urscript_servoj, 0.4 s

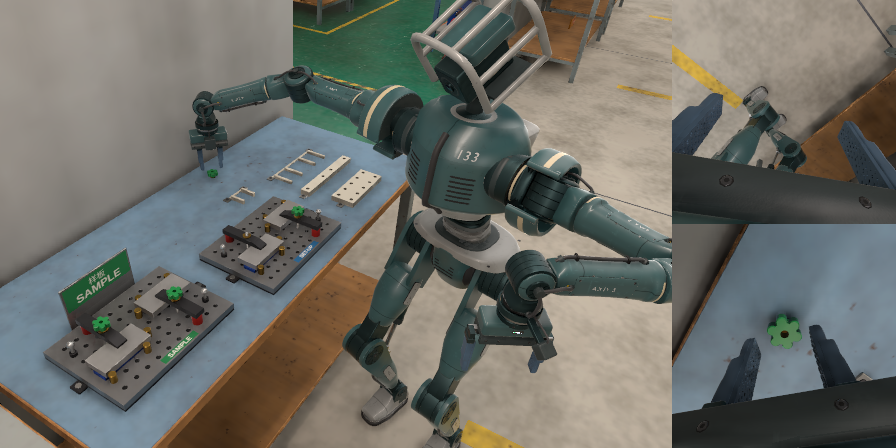R joints 45 91 -70 48 -73 73 -110, 252 -758 46, -1 0 -100, -91 42 1, 47. L joints 116 77 -107 118 99 -94 86, 373 349 195, 0 0 -100, 72 -70 0, 110. Torso joints 389. Base. Camera 1029 568 941, -58 -56 -60, -72 69 5
servoj([0.7895, 1.5853, -1.2183, 0.8389, -1.2730, 1.2677, -1.9273]) # right
rq_move(145) # right
servoj([2.0211, 1.3427, -1.8743, 2.0508, 1.7254, -1.6477, 1.4970]) # left
rq_move(0) # left
set_torso([0.389])
set_base([0.000, 0.000, 0.0000])

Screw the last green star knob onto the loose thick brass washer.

servoj([0.7835, 1.5780, -1.2227, 0.8259, -1.2638, 1.2600, -1.9455]) # right
set_base([0.000, 0.000, -0.0001])
